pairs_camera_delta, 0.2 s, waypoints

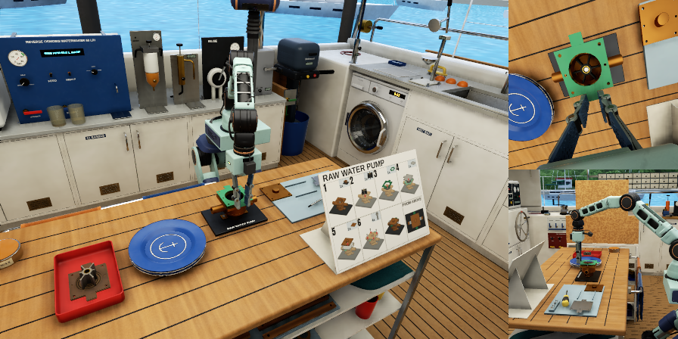R -39 103 1078, -4 87 50, 88 -20 43, 23. Base. Camera 745, 5 -86 -50

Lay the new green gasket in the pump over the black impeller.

position x=+0 y=+1 z=+1 grip=-23 | base forward=+0 left=+0 turn_left=+0.0
